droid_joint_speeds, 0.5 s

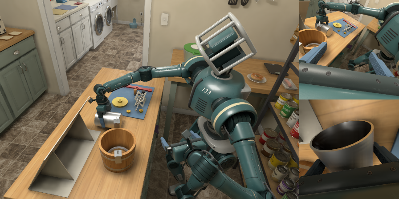R joints 75 22 -81 43 -87 84 37, 595 -195 890, -12 23 -97, -32 -93 -18, 110. L joints 0 65 31 119 -41 87 -43, 313 262 1192, 6 -93 -35, -99 -9 8, 110. Torso joints 435. Base. Camera 553 764 1772, -18 -78 -60, -98 18 6

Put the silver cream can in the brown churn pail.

[0.00, 0.00, 0.00, 0.00, 0.00, 0.00, 0.00, 0.19, 0.00, 0.00, 0.00, 0.00, 0.00, 0.00, 0.00, 0.00, 0.000, 0.000, 0.000, 0.000]
